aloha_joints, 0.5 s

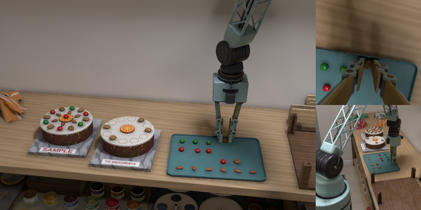R joints -40 42 117 -1 21 37, 556 434 29, 0 0 -100, 5 -100 0, 20. Torso joints 157. Camera -780 504 883, 87 12 -48, 13 -99 0
[-0.691, 0.731, 2.035, -0.009, 0.374, 0.650, 0.12, 0.157]

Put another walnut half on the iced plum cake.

[-0.725, 0.698, 1.985, -0.007, 0.456, 0.616, 0.09, 0.157]
